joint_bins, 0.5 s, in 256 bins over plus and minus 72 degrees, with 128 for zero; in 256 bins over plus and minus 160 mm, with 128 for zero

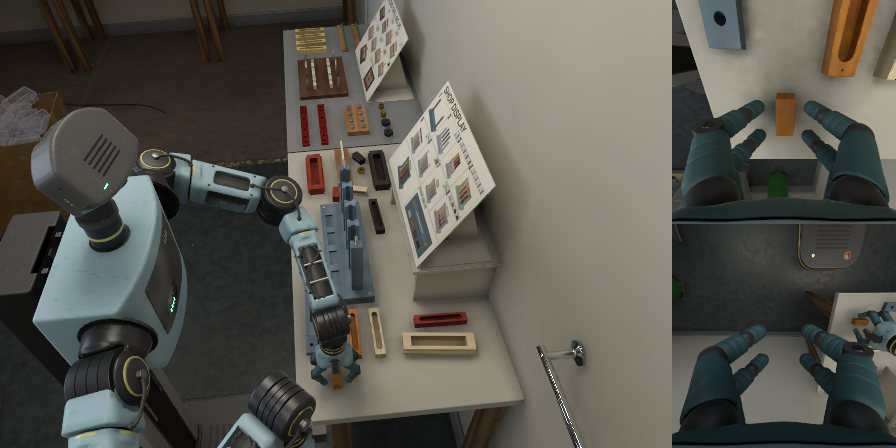R joints 17 79 0 131 94 -110 -47, 341 -331 311, 0 0 -100, -1 100 0, 36, tips 19 -26 131, 19 26 131, -19 26 131, -19 -26 131. L joints 70 4 -104 76 73 -70 -103, 421 -44 36, 1 0 -100, 100 -1 1, 40, tips 19 28 131, 19 -28 131, -19 -29 131, -19 29 131. Torso joints 778. Base. Camera 408 -621 1180, 4 68 -73, 99 -10 -4

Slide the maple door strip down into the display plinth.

129 128 127 128 128 128 128 83 128 128 128 128 128 128 128 128 128 128 128 128 145 156 136 165 143 112 153 91 128 128 128 128 128 128 128 128 128 128 128 128 127 128 128 128
